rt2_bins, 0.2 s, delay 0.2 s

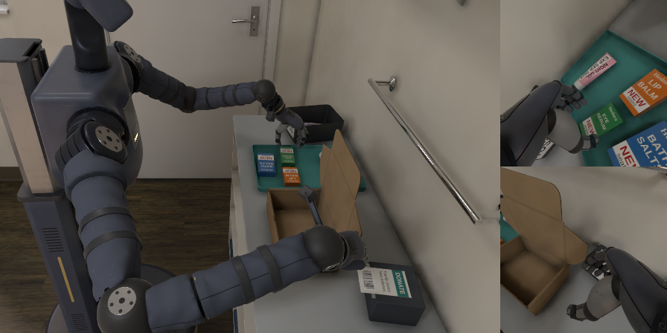R 548 -357 966, -9 49 -87, 98 19 0, 68, tips 15 6 124, 21 88 125, 4 88 125, -12 89 122, -27 91 109. L 604 229 859, 1 10 -99, -99 12 0, 55, tips 15 -12 124, 21 -82 125, 4 -82 125, -13 -83 121, -27 -84 109. Base. Camera 258 -911 1611, 15 79 -59, 99 -14 6

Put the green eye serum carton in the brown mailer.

0 128 128 128 128 128 128 74 128 128 128 128 128 128 128 128 128 128 128 128 128 128 128 128 128 116 128 128 128 109 128 128 128 128 128 128 128 128 128 128 128 128 128 128 128 128 128 128
